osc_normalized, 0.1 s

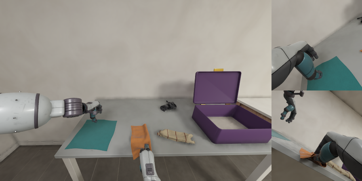R 611 -44 836, 82 3 -57, 57 2 82, 0, tips 19 46 154, 25 64 155, 7 61 154. L 804 274 939, 27 -1 -96, -96 4 -27, 56, tips 21 -20 153, 30 -96 155, 6 -97 154. Base. Head 0 24. Camera 239 0 1390, 91 0 -41, 0 -100 0

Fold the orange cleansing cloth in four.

[-0.017, 0.001, 0.000, 0.000, 0.000, 0.000, 1.00, 0.000, 0.000, 0.000, 0.000, 0.000, 0.000, 0.000, 0.000, 0.000, 0.000, 0.000, 0.000, 0.000, 0.000, 0.000, 0.05, 0.000, 0.000, 0.000, 0.000, 0.000, 0.000, 0.000, 0.000, 0.000, 0.018, 0.000, 0.001, 0.000, 0.000]
